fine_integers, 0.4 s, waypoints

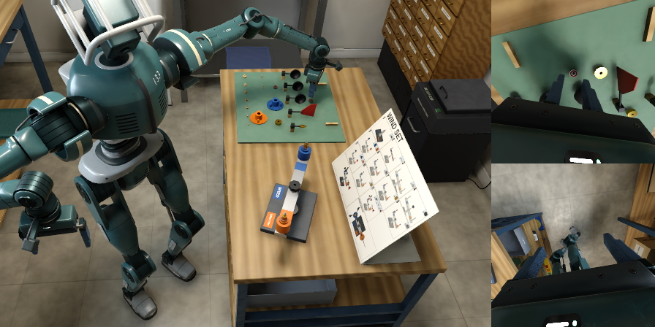R 258 -386 265, 0 -1 -100, -62 -78 1, 110. L 236 754 62, 1 1 -100, 32 -95 0, 33. Base. Camera 931 -548 1182, -42 53 -74, 76 65 4
25754,-38647,26508,29586,-10344,75,11000,23614,75371,6192,-30936,-5161,-136,3329,0,0,0

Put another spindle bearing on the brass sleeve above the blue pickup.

25742,-38641,26485,29585,-10343,77,11000,23666,75375,1921,-30936,-5161,-136,3329,-7,9,1
